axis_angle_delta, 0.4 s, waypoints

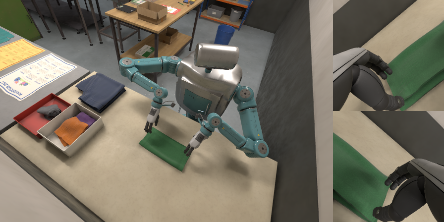R 505 -129 864, 10 9 -99, 99 2 11, 51, tips 15 14 124, 21 80 125, 4 80 125. L 495 119 860, 10 -14 -99, -99 4 -11, 52, tips 15 -13 124, 21 -80 125, 4 -80 125. Base. Camera 917 165 1684, -55 -28 -79, -54 84 7

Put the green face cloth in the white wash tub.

right position: 2.3 2.1 2.3; rotation: -0.13 0.10 0.99 14.0; gripper: 5.1; thumb: 0.0 0.0 0.0; index: 0.0 -0.1 0.0; middle: 0.0 -0.1 0.0
left position: 1.1 0.9 2.5; rotation: 0.86 -0.27 -0.44 2.1; gripper: 5.2; thumb: 0.0 0.0 0.0; index: 0.0 -0.1 0.0; middle: 0.0 0.0 0.0
base: 0.0 -0.1 0.0
